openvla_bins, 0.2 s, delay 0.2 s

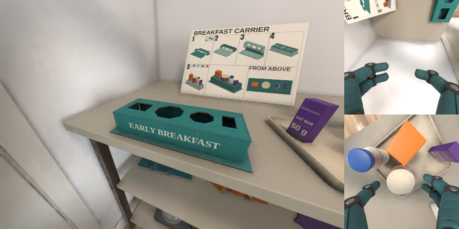R 401 -16 178, -2 87 49, -72 -36 60, 91, tips 0 -55 146, 12 53 147, -12 52 147. L -24 -429 237, -43 54 72, -44 57 -69, 49, tips 0 34 131, 12 -32 132, -12 -33 132. Base. Head 20 28. Camera 169, 0 -88 -47

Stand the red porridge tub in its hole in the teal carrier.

128 132 130 128 128 128 158 128 137 128 128 121 128 128 123 128 128 128 128 128 128 128 101 128 128 128 128 128 128 128 128 128 128 128 128 128 128
